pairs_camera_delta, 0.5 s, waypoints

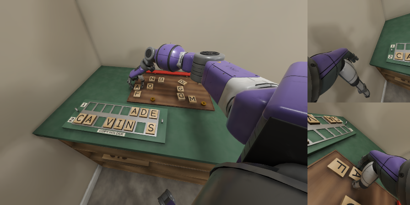R -109 -106 672, -1 69 73, -100 -1 0, 44, tips 15 18 124, 24 78 125, 6 77 125, -10 40 65. L -472 71 209, 0 68 73, 64 56 -52, 96, tips 15 12 123, 21 -106 124, 4 -106 125, -13 -107 122. Base. Head -40 47. Camera 448, 0 -68 -73

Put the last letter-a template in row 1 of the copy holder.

R: position x=+0 y=+0 z=+0 rotation rx=+0.0 ry=+0.4 rz=+0.4 grip=-7 thumb thumb_x=+0 thumb_y=+3 thumb_z=+0 index index_x=+0 index_y=-4 index_z=+0 middle middle_x=+0 middle_y=-4 middle_z=+0 ring ring_x=+0 ring_y=+0 ring_z=+1 | base forward=+0 left=+0 turn_left=+0.0
